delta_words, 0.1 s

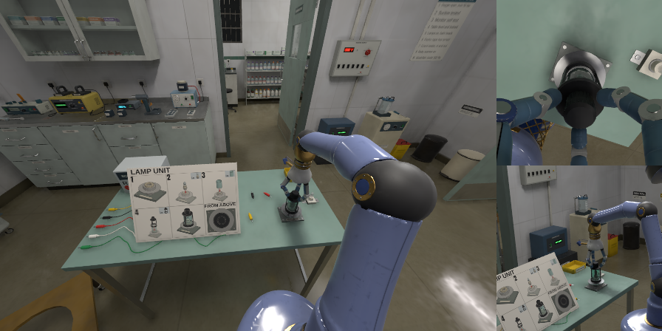R 198 509 495, 0 100 0, 100 0 -2, 43, tips 0 -29 146, 25 15 147, -26 15 147. Camera 1467, 0 59 81, 100 0 0

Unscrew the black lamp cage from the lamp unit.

R near 1 cw 26 open 1t500500500i500501500m499500499
